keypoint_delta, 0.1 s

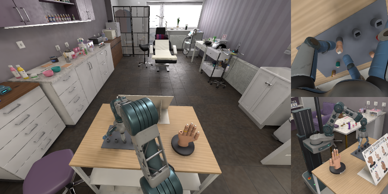R -150 661 454, 0 100 0, -22 0 97, 32, tips 0 -25 157, 124 0 138, 0 25 157, -124 0 139. Base. Camera 752, 0 59 81, 100 0 0

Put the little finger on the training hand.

R500514500499499504501499496t500500499i500500500m500500500r500500500 B500500500
